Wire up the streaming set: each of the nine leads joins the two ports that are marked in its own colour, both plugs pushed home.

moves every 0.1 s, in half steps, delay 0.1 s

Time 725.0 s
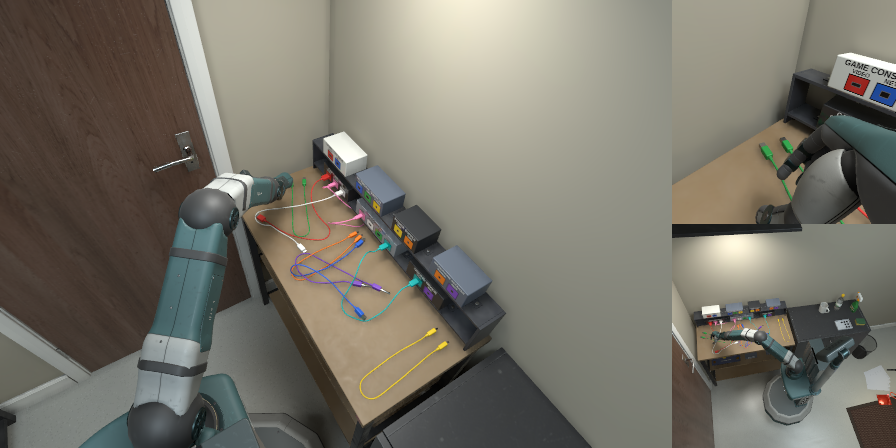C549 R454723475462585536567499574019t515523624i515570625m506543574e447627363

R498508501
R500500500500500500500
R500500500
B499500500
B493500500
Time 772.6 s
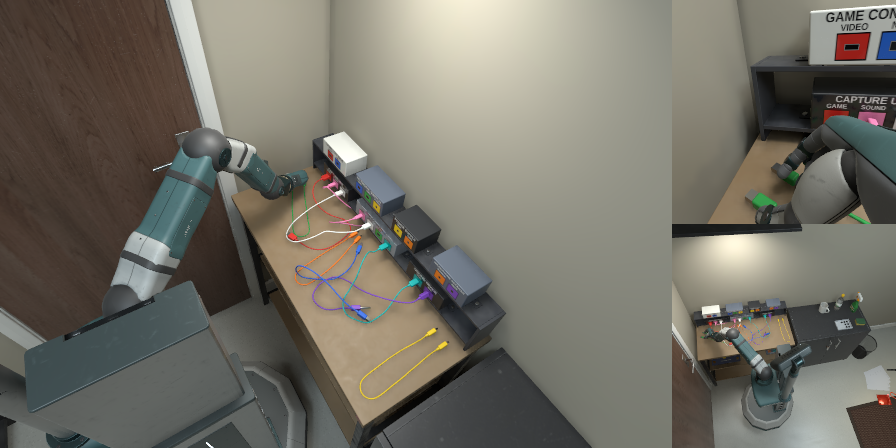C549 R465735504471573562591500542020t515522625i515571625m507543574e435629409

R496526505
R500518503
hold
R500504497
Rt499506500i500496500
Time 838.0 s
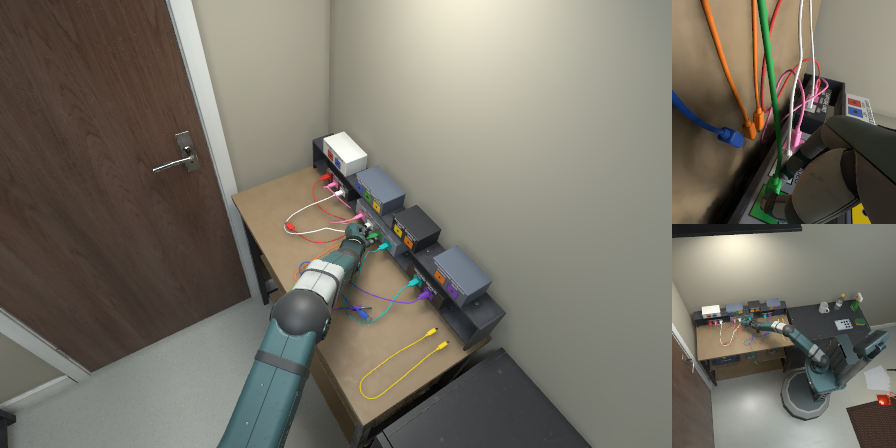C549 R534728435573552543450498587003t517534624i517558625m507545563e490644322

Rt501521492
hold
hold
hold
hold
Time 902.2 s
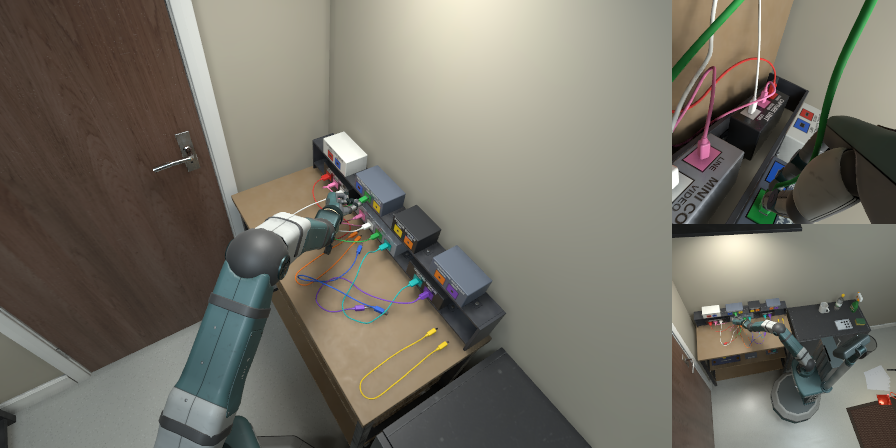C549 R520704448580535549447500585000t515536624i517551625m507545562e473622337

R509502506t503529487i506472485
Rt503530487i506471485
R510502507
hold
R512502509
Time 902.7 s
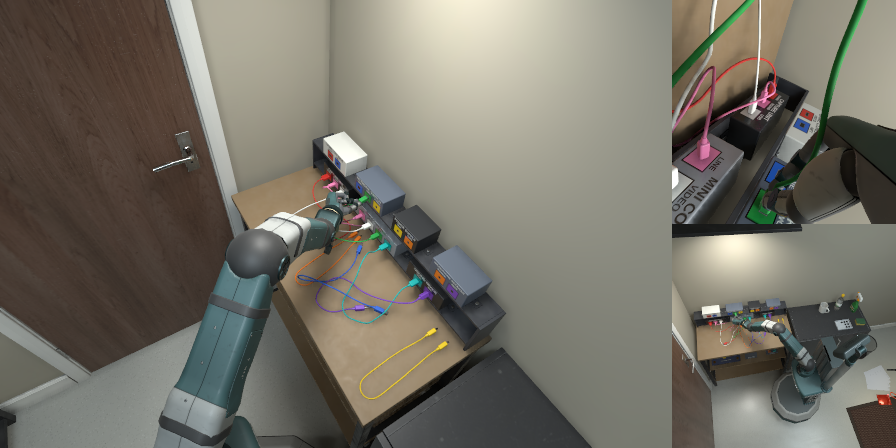C549 R520704448580535549447500585000t515537624i517551625m507545562e473622337

R513502511
R514502509
R517502510
hold
R517502513
R517502513500502500500
R519502513
hold
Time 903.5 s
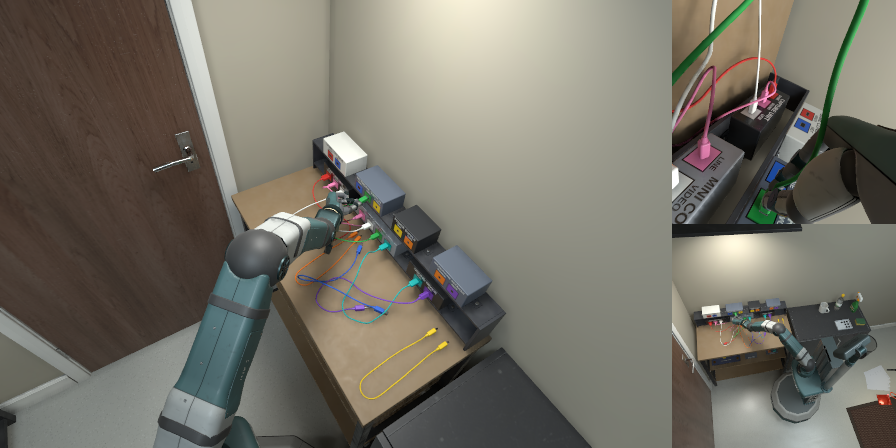C549 R521704448580536549448501585000t515537624i517551625m507545562e474623337

R521502515
hold
R523502515
R525502517
hold
R526502518
R527502517
R529502519
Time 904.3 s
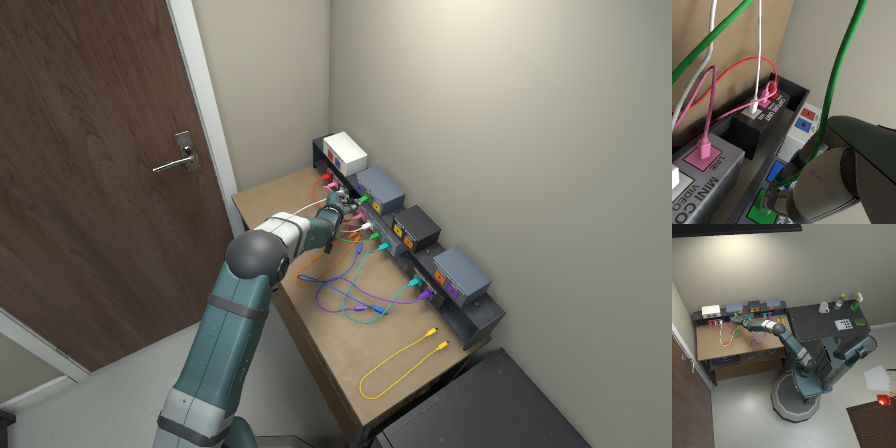C549 R521704449580536548448501585000t515537624i517551625m507545562e474623338

hold
R531502519
hold
R530504518
R507506502500500500500
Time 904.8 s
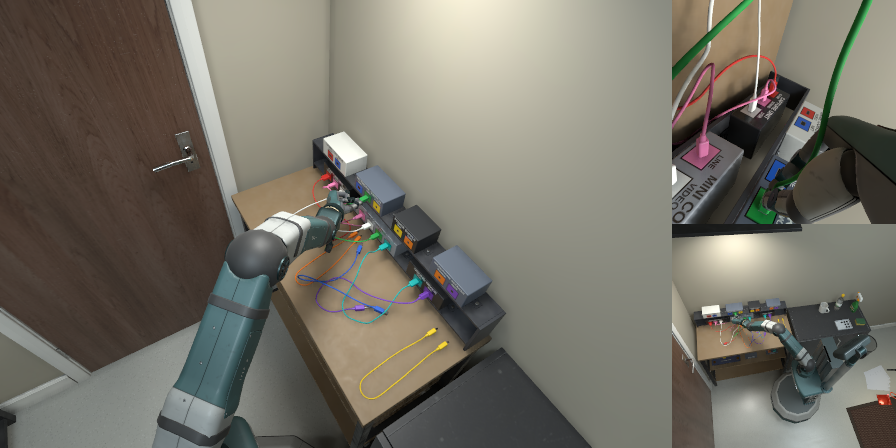C549 R521703449580536548448501585000t515537624i517551625m507545562e474623338

hold
hold
hold
R511506504
R508504504
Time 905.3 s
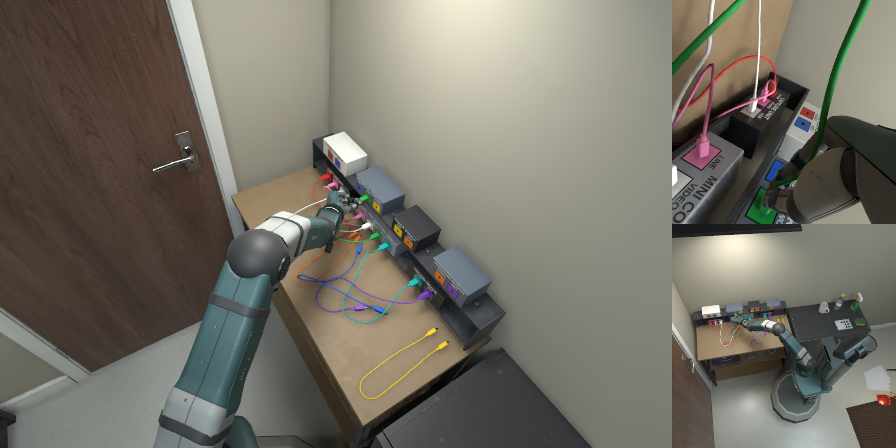C549 R521703449580536549448501585000t515538624i517552626m507545562e474623337

hold
hold
hold
hold
hold
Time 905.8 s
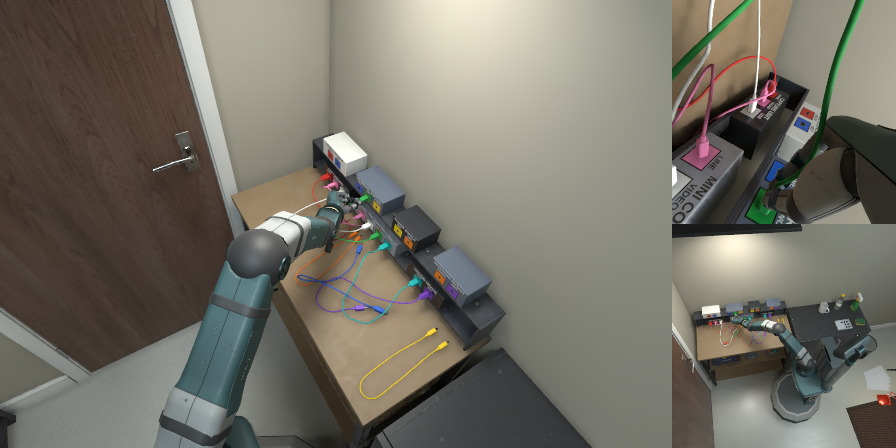C549 R521703449580536549448501585000t515538624i517551626m507545562e474623337

hold
R506504501503500500500
R500504497t503528487
R500504497500500500500t502519492i504480491m500500503
Rt501502498i500502499m500499506
Rt500490500i499514500m500497509
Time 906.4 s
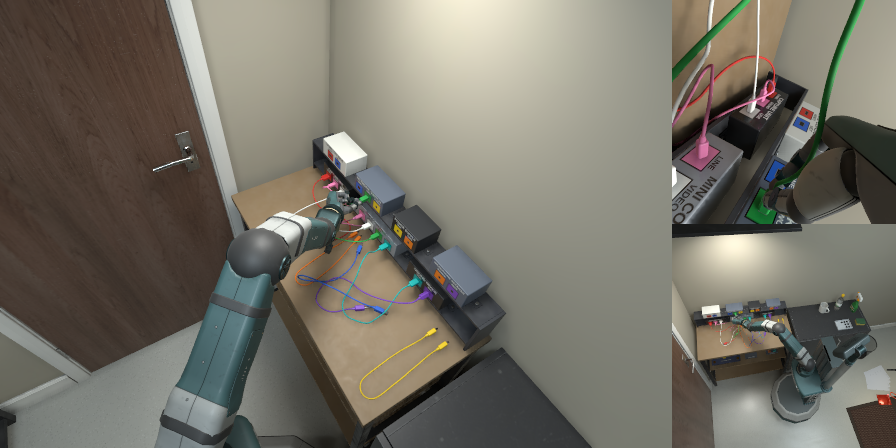C549 R521703449580535549448500585000t515538624i516553626m507544565e473622337

Rt500488500i498517500m500499508
Rt500488501i499515499m500499504
R497500500t500494500i499506499m500500502
Rt500499500i500500499m500501502
Ri500498500
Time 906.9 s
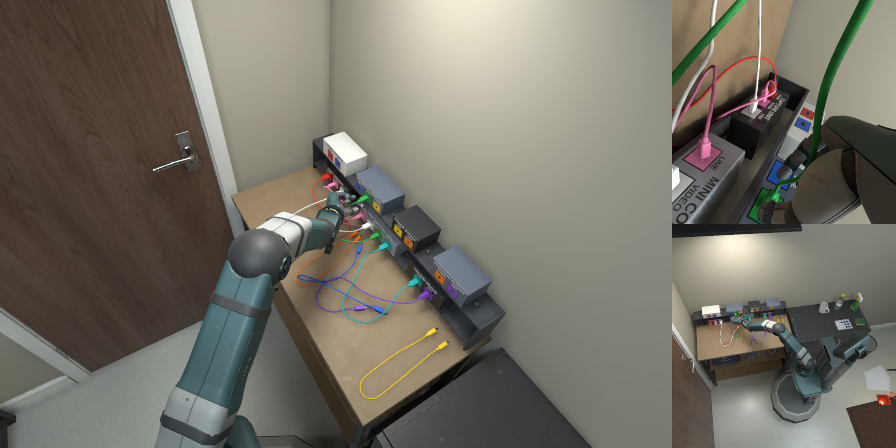C549 R521704449580535549448500585015t515526624i515569625m507543573e473622337

hold
R499498498
R494494495
R486488491500498500500
R474480485
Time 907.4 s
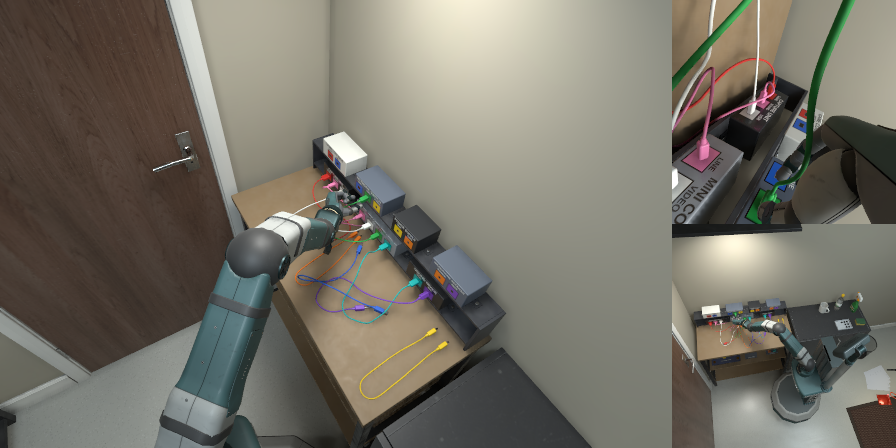C549 R519703447579535550447500585014t515526624i515567625m507544574e473621336

R463472477497496500500t500497500i500503500
R457466465488494497500
R454462454476490495500
R459466444461488491500
R467472438449484488500
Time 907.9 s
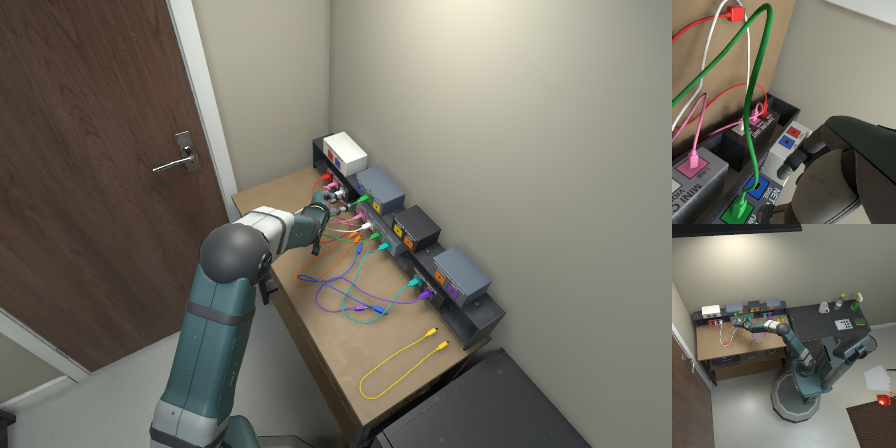C549 R508694437577540549441516579019t515523624i515570625m507544574e466607326

R475480436441480487500
R481484437437476489500
R485488439436474490500
R488492439437472492500
R492496442438470496500
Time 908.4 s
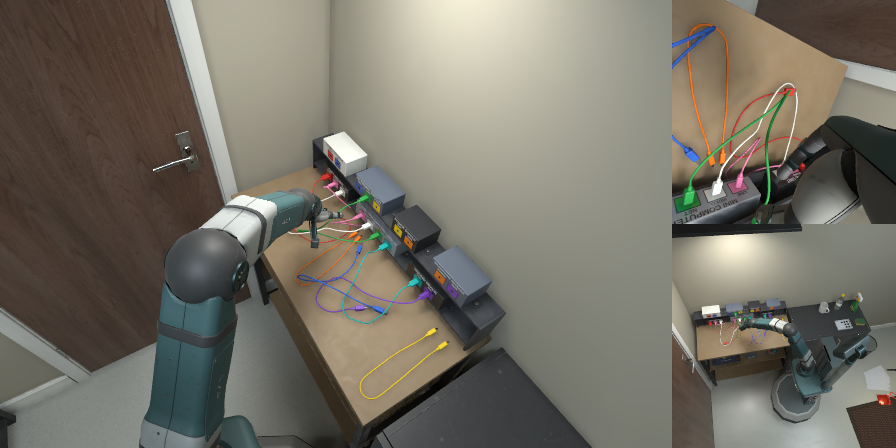C549 R502691419572557539431559542019t515523624i515570625m507544574e463598316

R496496444437468499500
R497500442438466503500
R499502444440466507500
R500506446441466511500
R503508446442464515500
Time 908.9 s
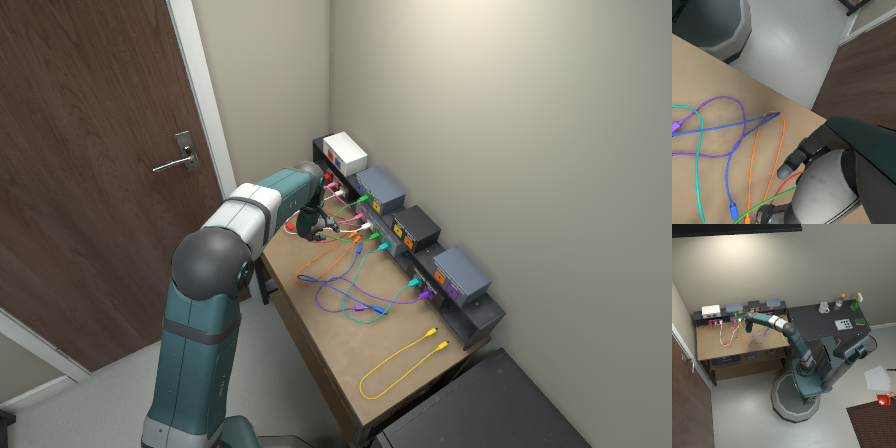C549 R500692403560577524425564482019t515523624i515570625m507544574e465602320

R505514446443464520500
R505518446446466525500
R506522451450470527500
R507524455454474529500
R508530460460478530500
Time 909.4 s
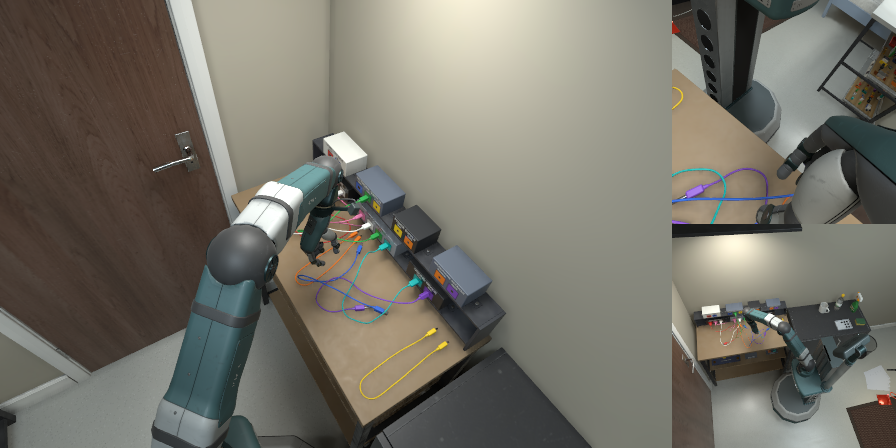C549 R501697389536593498428527436019t515523624i515570625m507544574e472614331

R508536467467482526500
R505544474477488522500
R506548481483492515500
R503530490493496508500
hold
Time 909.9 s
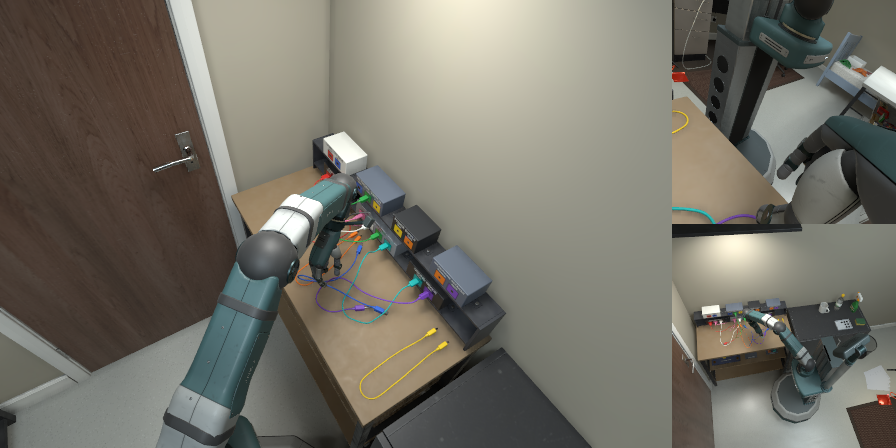C549 R503707382521596482433501426019t515523624i515570625m507544574e477625337

R497500500500500500500
hold
hold
R500500500 B506500500
B516500500
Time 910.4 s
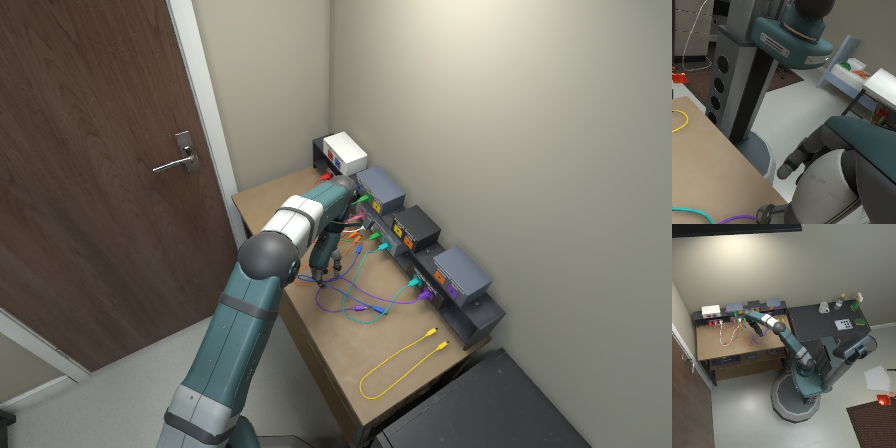C549 R502707382521596482433501426019t515523624i515570625m507544574e477625338

B527500500
B537500499
B546500499
B553500498
B559500498
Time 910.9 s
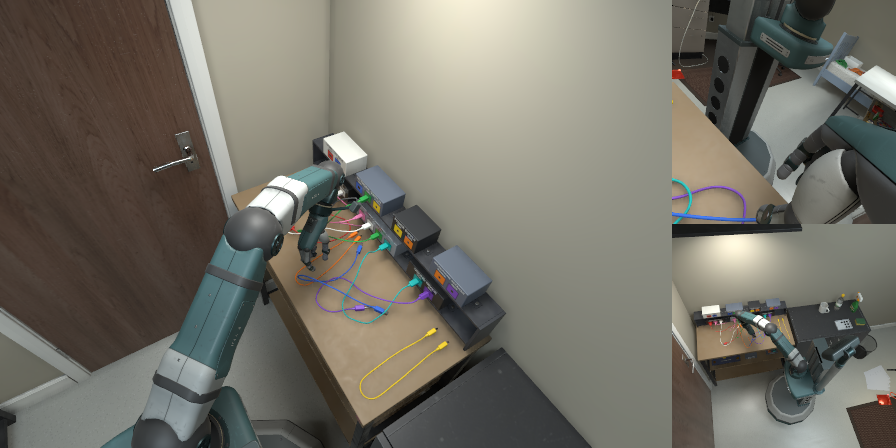C549 R491707400521596482433501426019t515523624i515570625m507544574e466625356

B564500498
B566500498
B566500497
B565500497
B561500498
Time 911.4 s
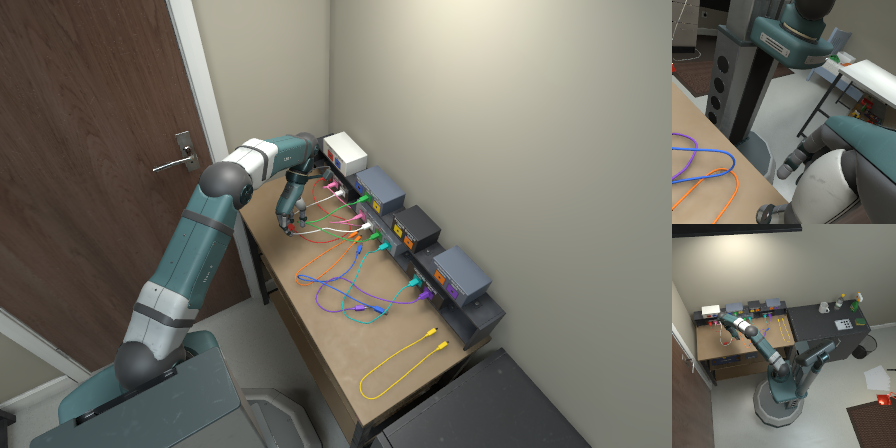C549 R473707430521596482432501427019t515523624i515570625m507544574e448625386

B555500498
B548500498
B539500499
B530500499
B519500499
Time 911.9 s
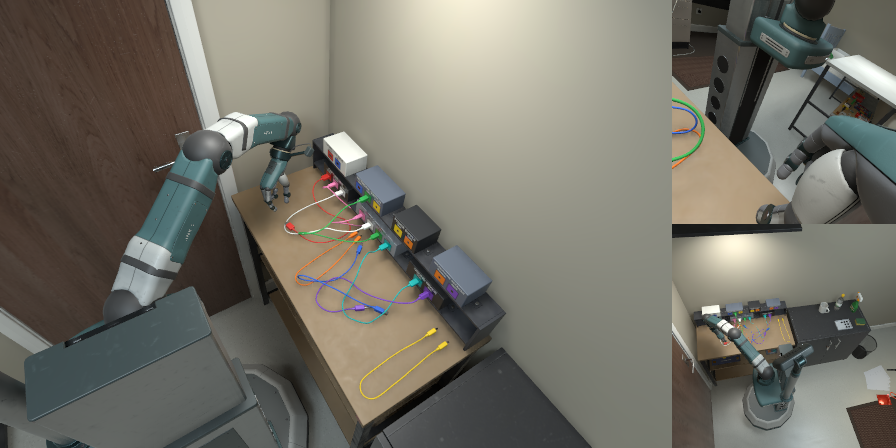C549 R461708451521596482432501427019t515523624i515570625m507544574e435625407

B508500500
hold
hold
hold
hold
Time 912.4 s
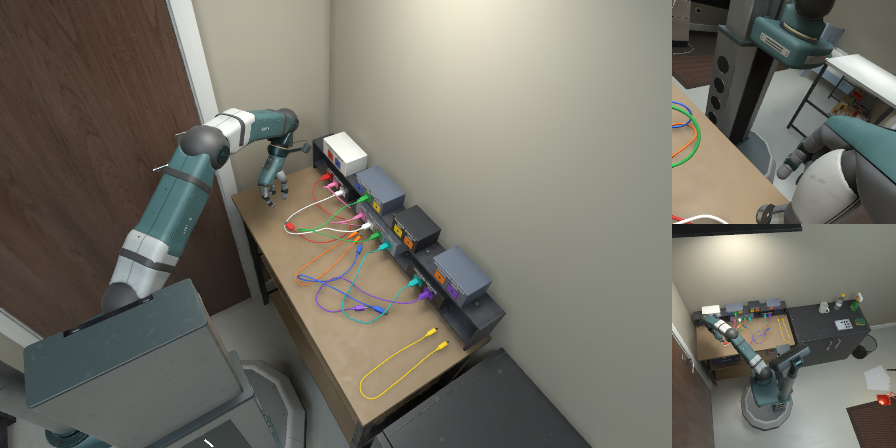C549 R460707452520596482432501427019t515523624i515570625m507544574e434625409

hold
hold
hold
hold
hold
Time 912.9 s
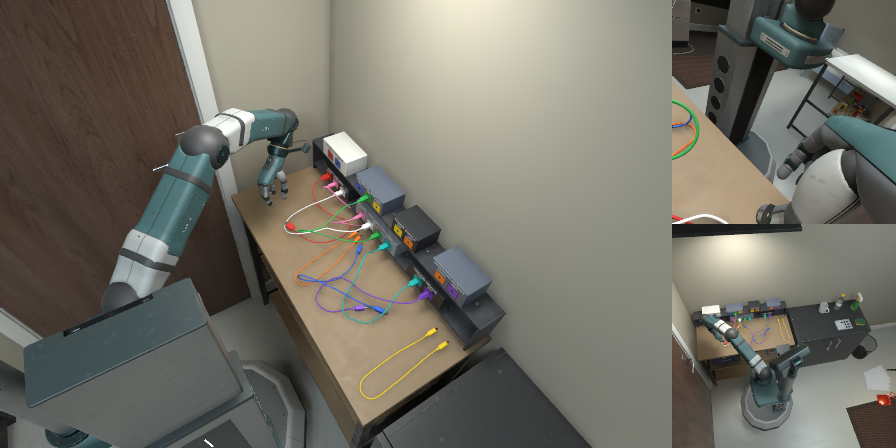C549 R460707452520596482432501427019t515523624i515570625m507544574e434625409

R506520511
R514538522
R517548522498502501500
R514550515
R506544508
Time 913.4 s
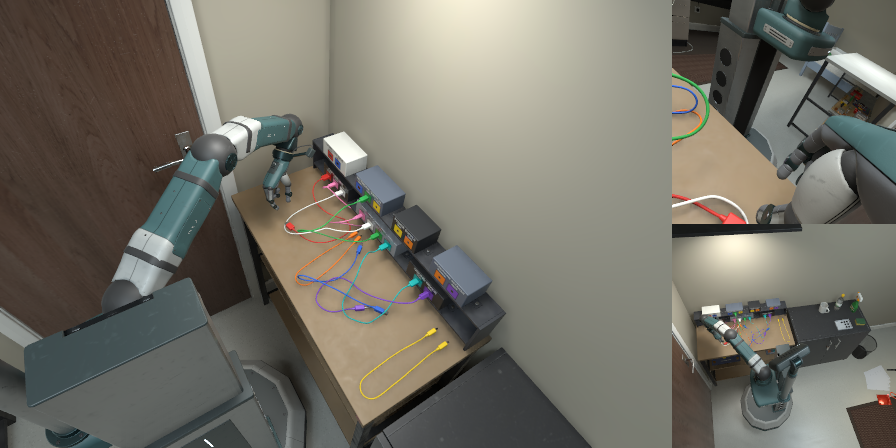C549 R463717456520596481431500428019t515523624i515570625m507544574e437635413

R504534505
R501520502
hold
hold
hold
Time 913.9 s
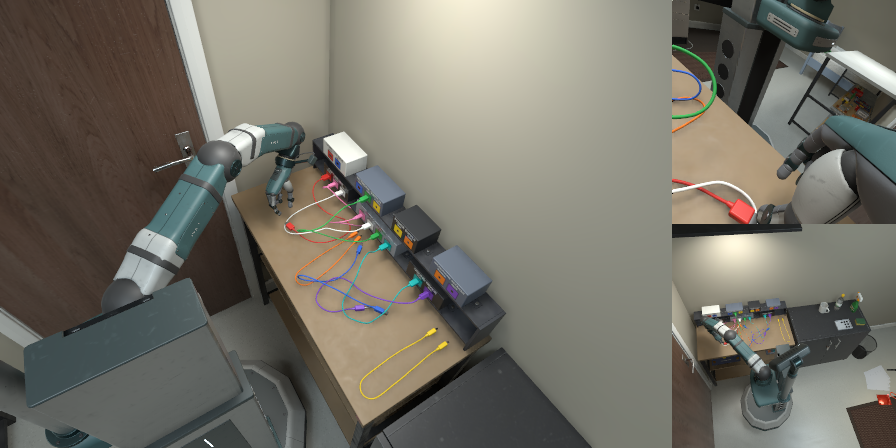C549 R464722457520596481431500428019t515523624i515570625m507544574e438639414

hold
hold
R502498499
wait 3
R506524495496502501500
R514548492492504503500
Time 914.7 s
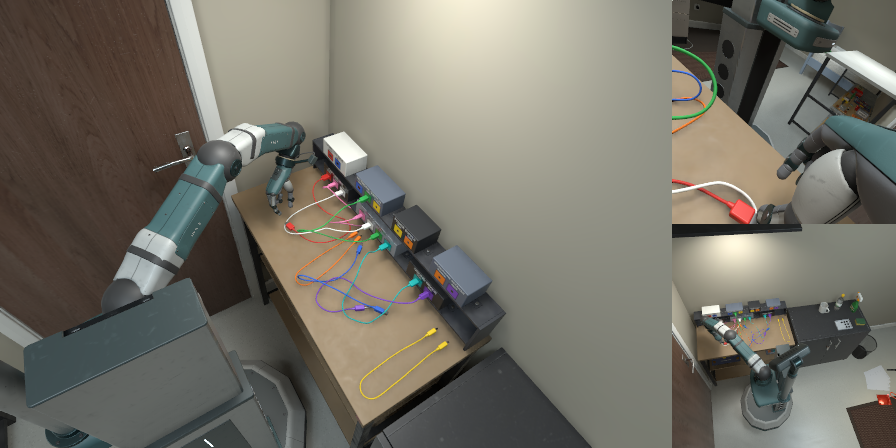C549 R464722456520596481431500428019t515523624i515570625m507544574e438640415

R516558491491504504500
R511554492494502505500
R506546495497502502500
R503538498
R502526499498500501500
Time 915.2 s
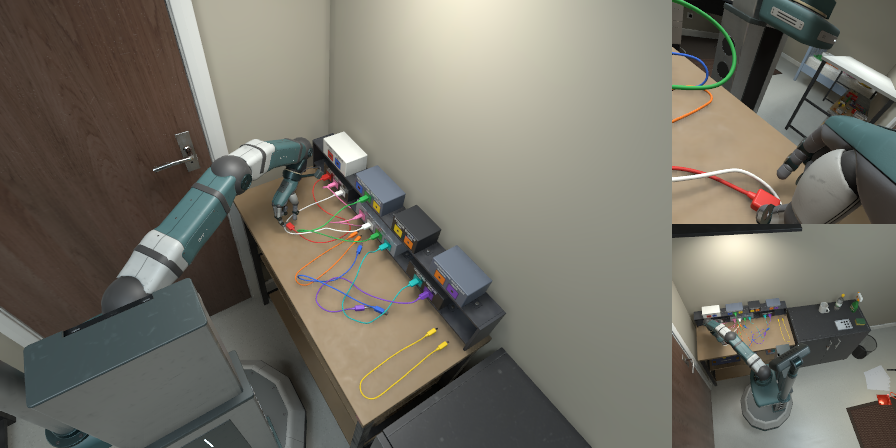C549 R467736454516595474429493430019t515523624i515570625m507544574e442653417

R500516500
R500508500
hold
Rt500505500i500497500
hold
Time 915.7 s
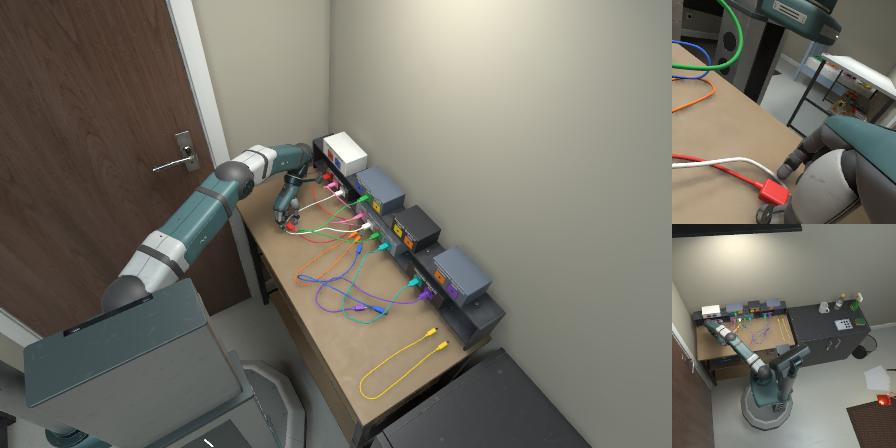C549 R467739454516595474429492430019t515523624i515570625m507544574e442656417

Rt500505500
Rt500504500i500497500
Rt500504500i500497500
Ri500497500
Rt500504500i500497500
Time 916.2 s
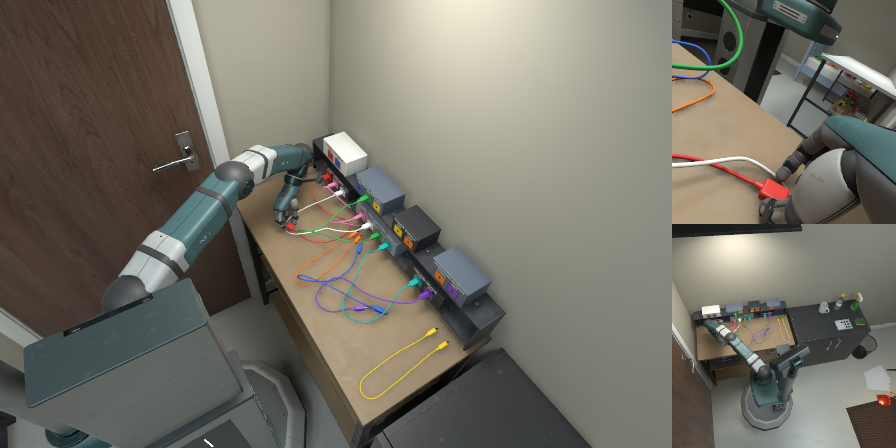C549 R467739454516595474429492430009t515530624i515566625m507544574e442656417

Rt500504500i500497500
Rt500499500i500499500
Rt500503499i500497499m500500499
Rt501509497i501492498m500500497
Rt501513496i501489497
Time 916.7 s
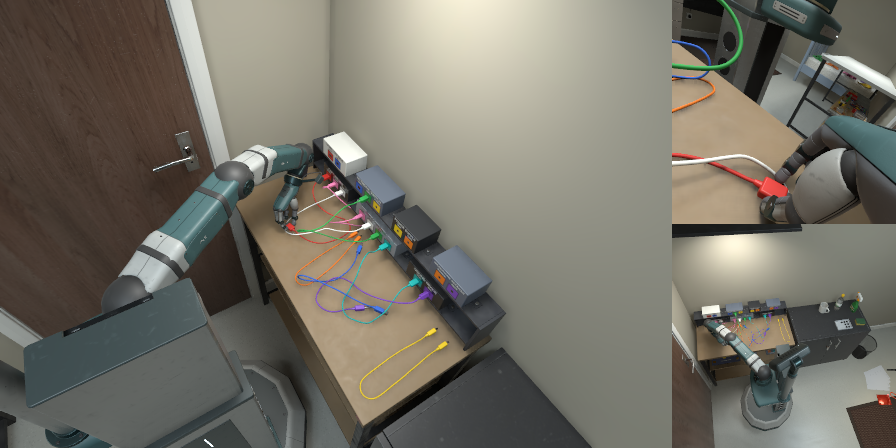C549 R467739454516595474429492430007t515532624i515564625m507544574e442656417

Ri502489497m500500497
Rt501512497i502489497m500500497
Rm500500497
Rm500500497
Rm500500497
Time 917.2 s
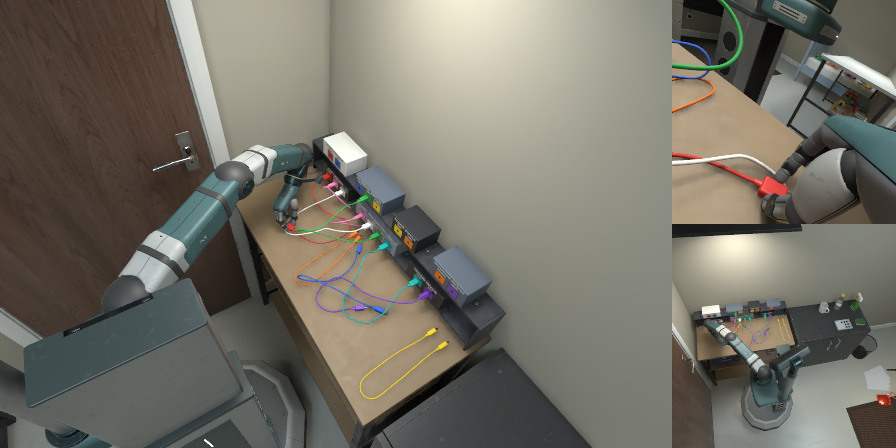C549 R467739454516595474429492430005t515533624i516563625m507544569e442656417

Rt501510497i501490497m500500497
R505500506502500499500t501508498i501492498m500500497
R508502511t500507498i500493498m500500497
R508504507t500506498i500494498
R503506500500500500500t500505499i500495499m500501498
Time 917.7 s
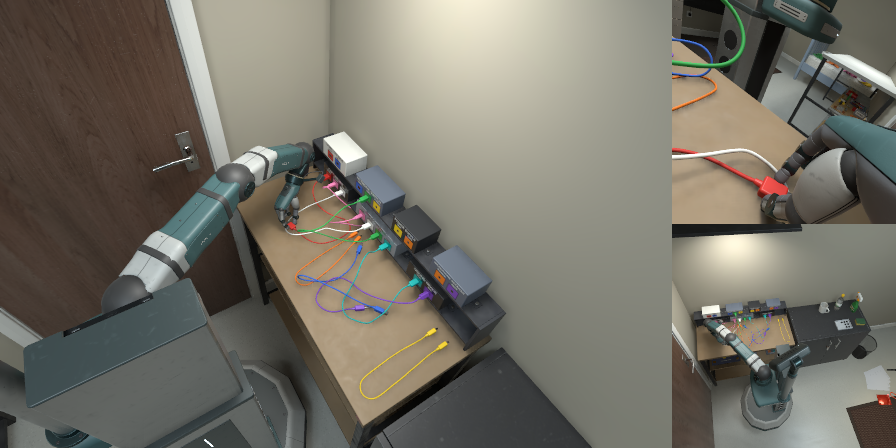C549 R469739456516595474429493430005t515533624i515564625m507544564e442658417

R500504500t500504499i501495499m500501500
hold
Rt500503499i501495499m500500502
hold
Rt500505498i501493498m500499502
Rt501513496i502485496
R500504500t502522492i504477491
Rt502524491i504476491m500501499
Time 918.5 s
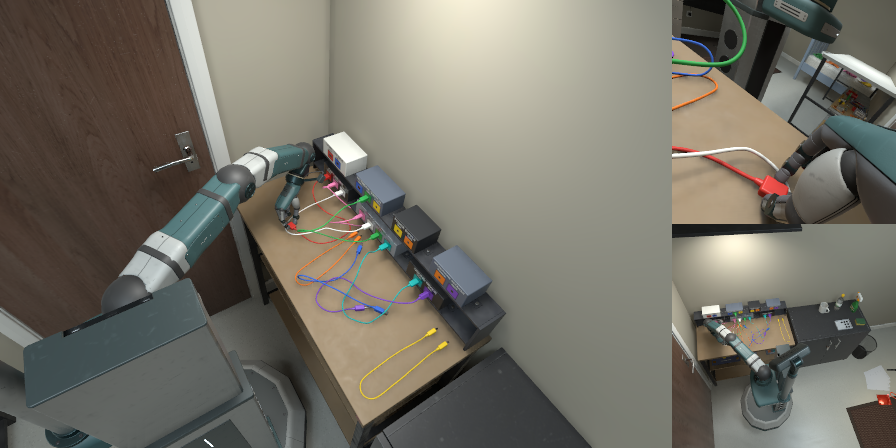C549 R469739456516595475429493430005t516534624i516563625m507544566e442659417

Rm500501498
hold
Rm500500498
R497502500
R488488504502498499500
R476474511505496496500
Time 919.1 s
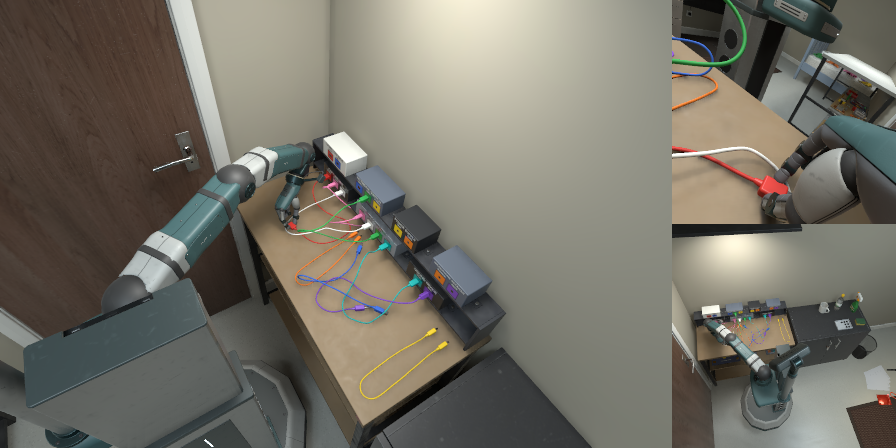C549 R468739456516595475429494430005t515534624i516563625m507545563e442657417

R457466520511494492500
R442470529518494487500
R427478536524496479500
R419486542532500476500
R417492546538506474500
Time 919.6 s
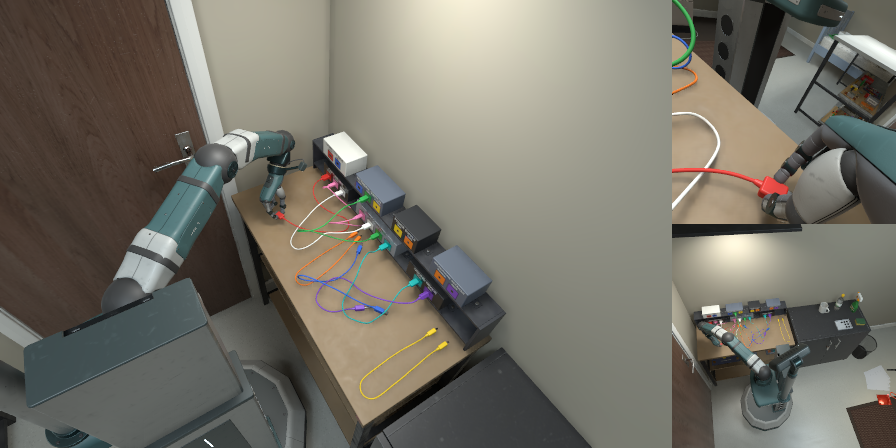C549 R453733464530595491433514427005t515534624i516563625m507545563e428636417

R418498547541514474500
R426502549543524475500
R438504550544534479500
R454504548543540484500
R467506545540546490500
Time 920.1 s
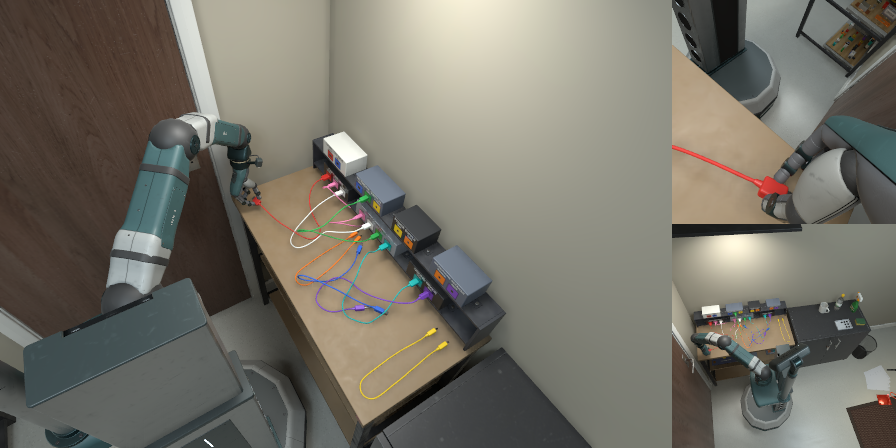C549 R432732479554582518427556461005t515534624i516563625m507545563e415622412

R480504540536550495500
R491504537530552500500
R503502533527556502500
R511502527524558505500
R515502519520558507500
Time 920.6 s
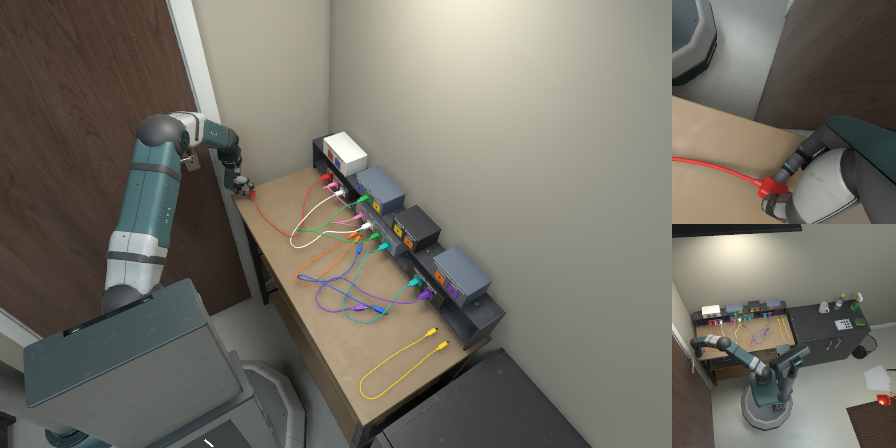C549 R430733488562578512421560512005t515534624i516563625m507545563e413621412

R515502513520556510500
R517500509518556511500
R520500507518558514500t504524490
R522500503518558514500
R522500499517556515500
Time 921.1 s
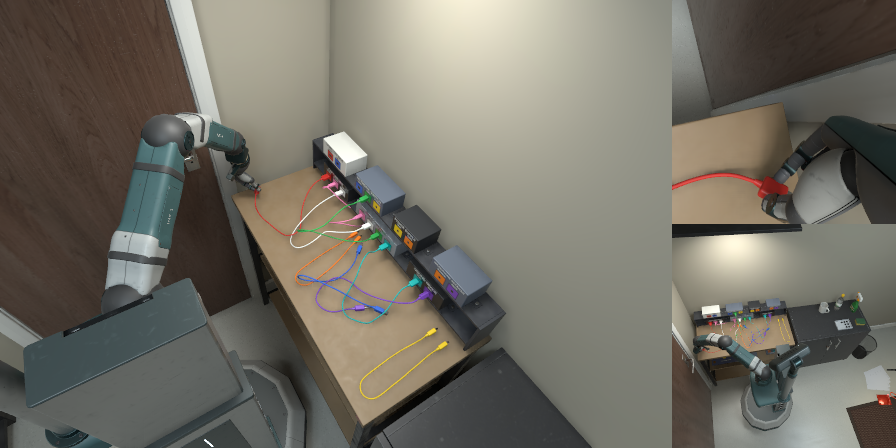C549 R435733490554584493436546562005t515534624i516563625m507545563e417620410

R523500497518556517500
R525500496519556518500
R525500493519556518500
R526502491517556519500
R526502488517554519500
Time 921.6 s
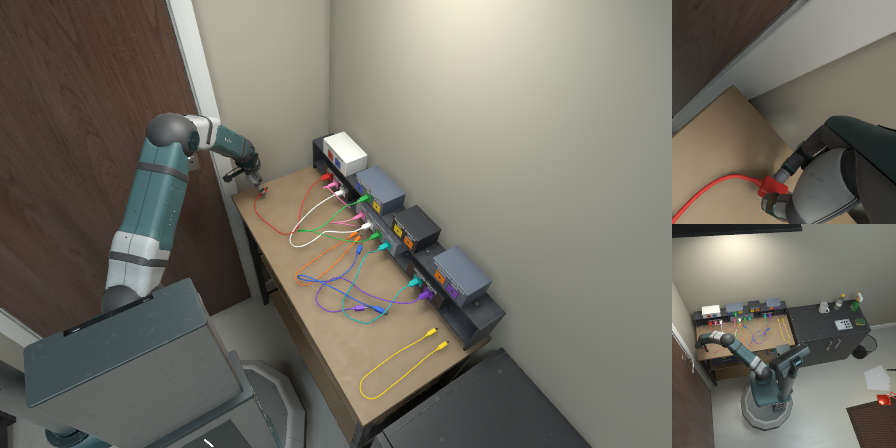C549 R441734489530594484477523595004t516534624i516563625m507545563e421617408

R529500485519554521500
R531500484519554521500
R532502483520554523500
R531506479520554523500
R532506476520552523500
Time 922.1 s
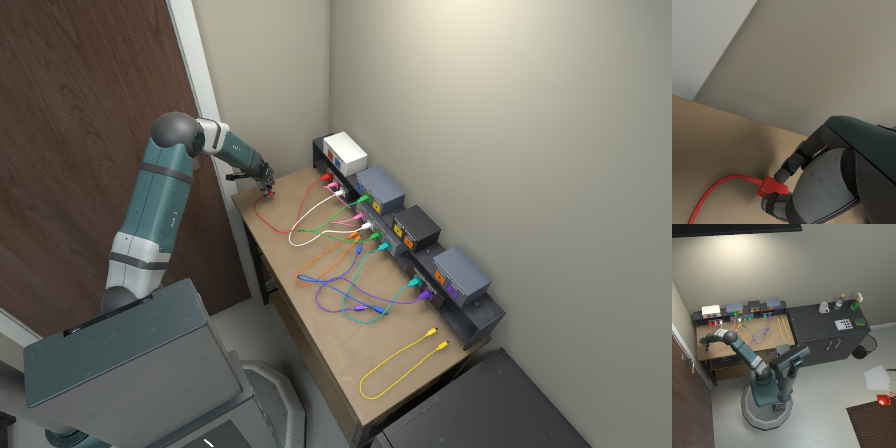C549 R448735485503600493524506597004t516534624i516563625m507545563e426614404

R533504475520552523500
R535506473520550523500
R532510473519544521500
R532510473516538518500
R529510473511530514500
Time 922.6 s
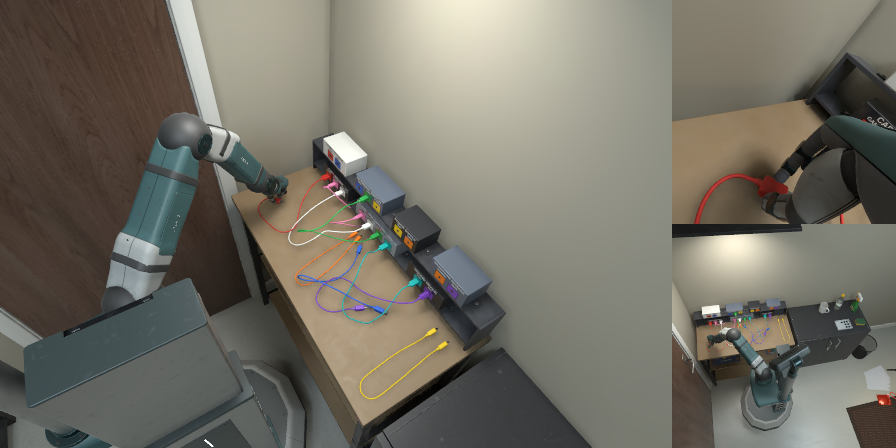C549 R456737479483598514563499578004t516534624i516563625m507545563e431613401

R526512475508524511500
R521514481506518508500
R516512485502510503500
R511506492501504502500t503523491i504476490
R505502496
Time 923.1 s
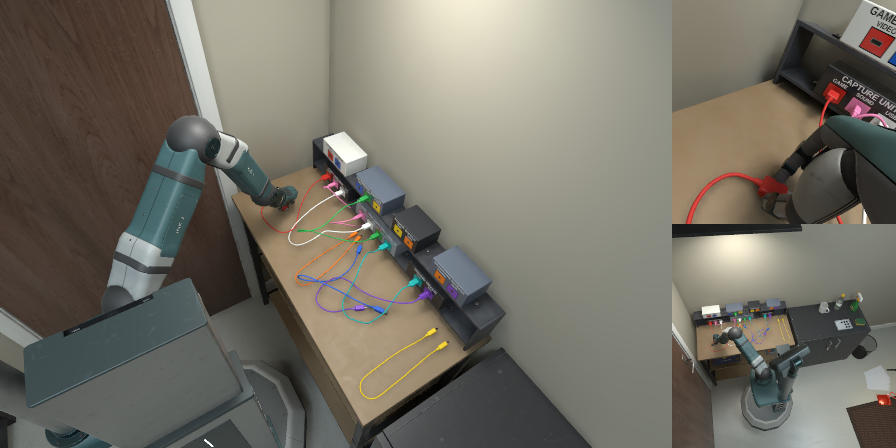C549 R460739475479595522573500568004t516534624i516563625m507545563e434614401

hold
hold
Rt507522491i497476489
Rt507517494i495481492
R500502503500498497500t508513496i495485494
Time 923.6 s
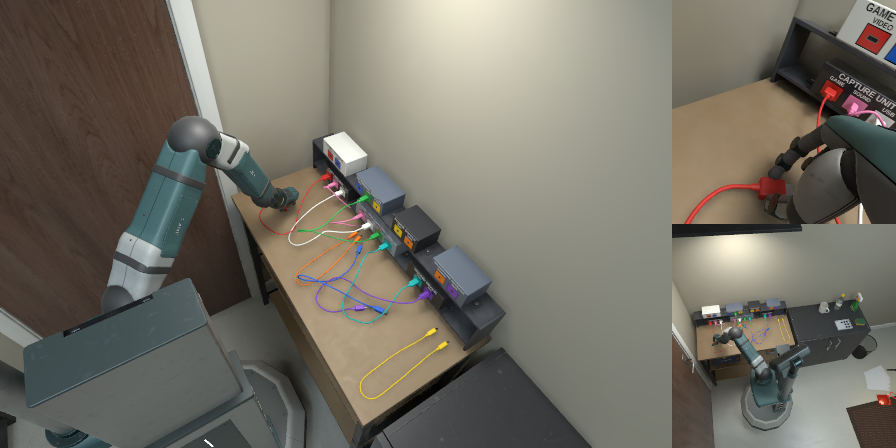C549 R461740474479595522573500568004t514534624i521562625m507545563e434614401

R499502506493484490500t507510497i496488496
R498502507484470482500t504509498i500492498
R496502508480462477500t500508498i500495499
R495502506482460476500t498507498i500496499
R495502506483460475500i500496499
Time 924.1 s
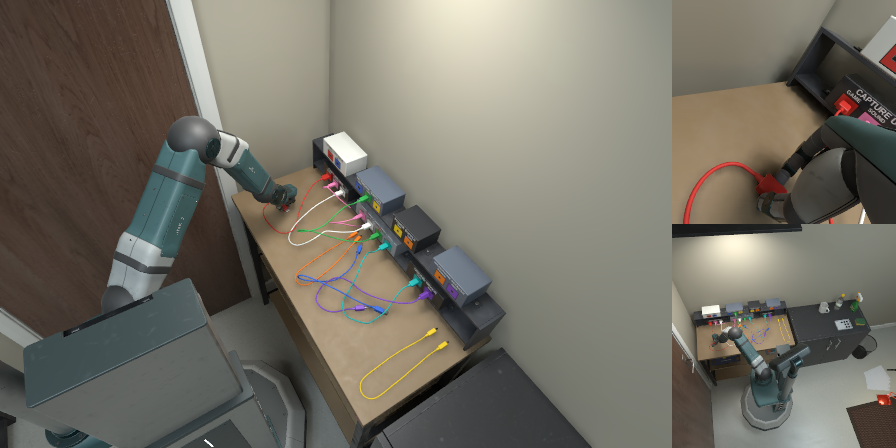C549 R461740475490599508556499583006t519532625i515562625m507545563e433614401

R493502508485458474500t497505499m500500501
R493504508488458474500i501496499
R495504506491460472500m500500502
R494504505494460472500
R492506506495460471500t498504499m499500502
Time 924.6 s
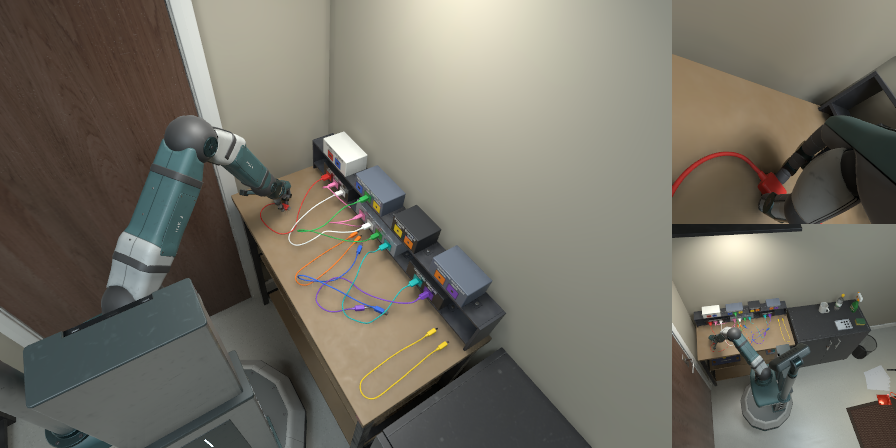C549 R460739477517599498517499598006t518533624i515564625m507544564e431615402

R493506508497460470500
R495508506499462468500
R495508506502464466500m500500501
R494508505503464465500i500496499
R495508506506466465500t501504499
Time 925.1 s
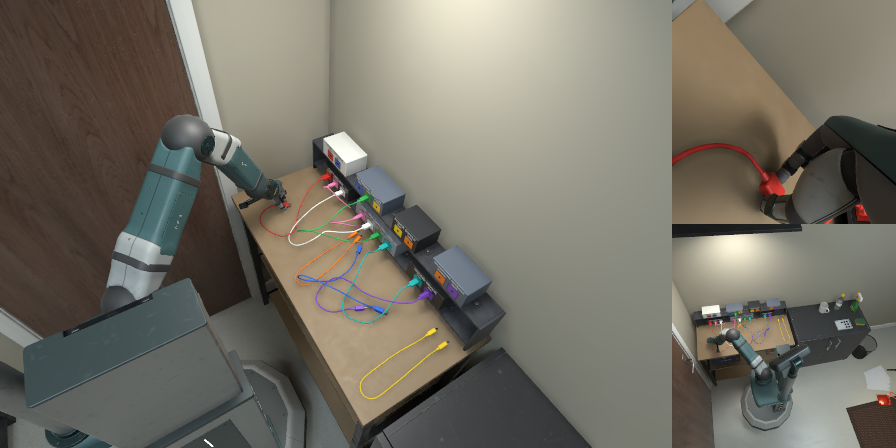C549 R460740478542590507485500599007t515533624i516564625m506544566e429616404

R495508506509468463500m500500501
R494508509513470460500
R494508509515472461500
R494508509513474460500
R496506511510474460500
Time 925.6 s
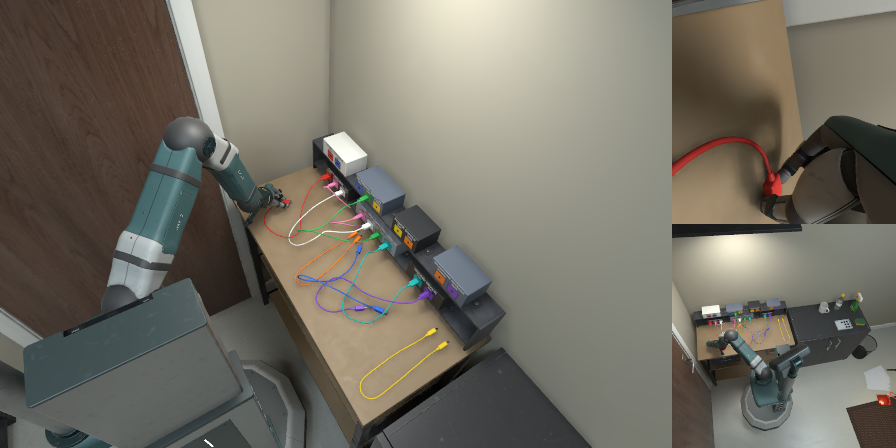C549 R460740481566569530458501591007t515532624i515564625m506544567e429621408

R497506512501474459500
R497504510496474458500
R497502510493476458500
R498502511494478462500
R500502507496486475500
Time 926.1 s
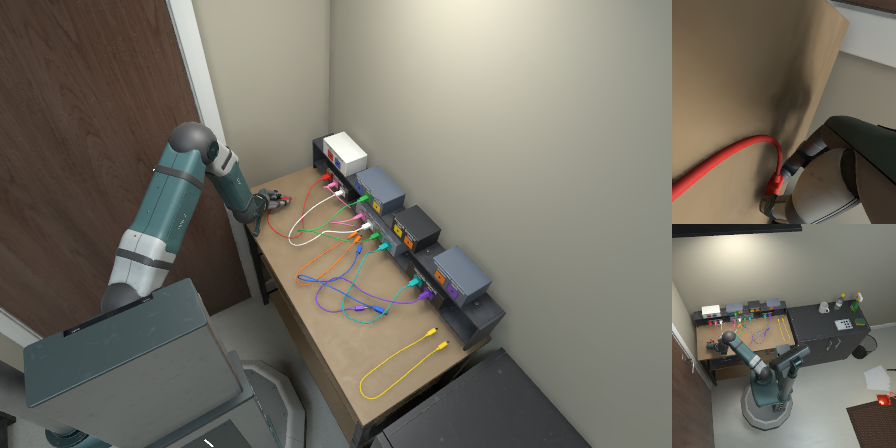C549 R460740485578541547441521578007t516532624i515564625m506544567e428626412

hold
hold
Rt500506498i501494498m500500501
Rt500514496i502486496
Rt501523492i504478492m500500499
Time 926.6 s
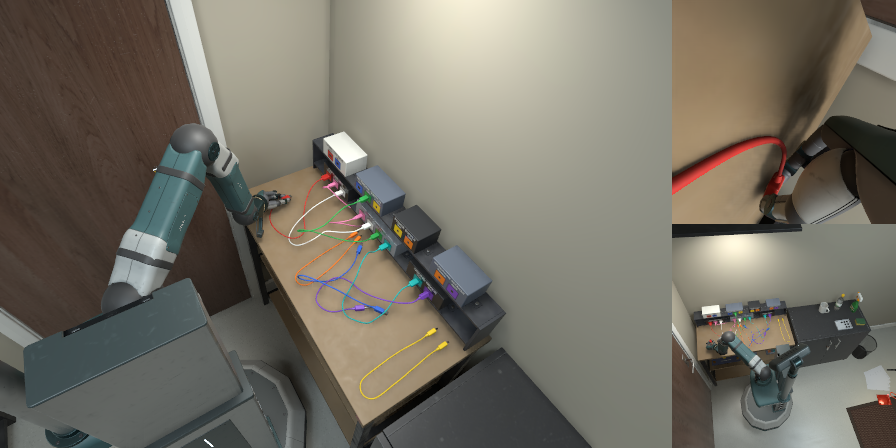C549 R460740486579536550440526576006t516533624i515564625m506544567e428626412

Rt502525490i504476490m500501498
Ri504476490m500500497
Rm500501497
R500498500
R498484501
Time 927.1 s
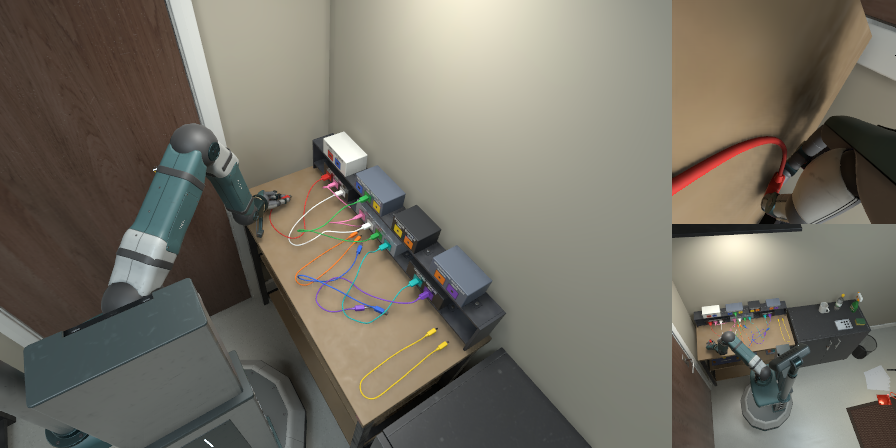C549 R460740486579536550440526576005t516534624i515563625m506545564e428626412

R498466501
R498450504502502503500
R496442508502502506500
R492440513500504510500
R490442520501504514500
